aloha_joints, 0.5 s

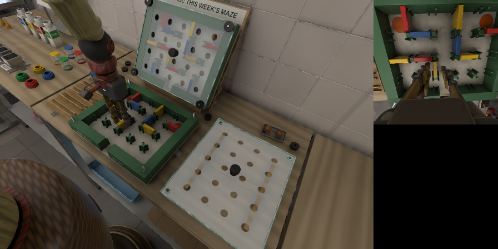R joints -26 11 44 104 -7 21 25, 430 181 923, 1 -4 -100, 13 -99 5, 32. Torso joints 332. Base. Camera 220 -294 1453, 51 41 -76, 67 -74 5
[-0.451, 0.195, 0.775, 1.810, -0.121, 0.369, 0.430, 0.24, 0.332, 0.000, 0.000, 0.000]

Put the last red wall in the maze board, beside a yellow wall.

[-0.490, 0.182, 0.715, 1.775, -0.090, 0.490, 0.518, 0.24, 0.332, 0.000, 0.000, 0.000]
